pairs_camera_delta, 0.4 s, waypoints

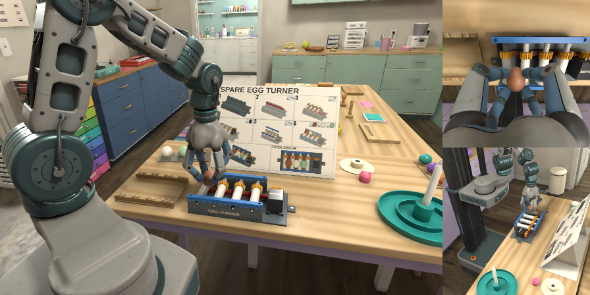R -32 71 733, 4 89 45, 52 37 -77, 39, tips 0 -30 157, 29 0 157, 0 29 157, -29 0 157. Base. Camera 493, -4 -89 -44

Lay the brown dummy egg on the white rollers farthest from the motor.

position x=+1 y=+18 z=+9 rotation rx=+0.9 ry=+0.0 rz=-0.5 grip=-15 thumb thumb_x=+0 thumb_y=+7 thumb_z=-3 index index_x=-11 index_y=+0 index_z=-4 middle middle_x=+0 middle_y=-11 middle_z=-4 ring ring_x=+10 ring_y=+0 ring_z=-4 | base forward=+0 left=+0 turn_left=+0.0
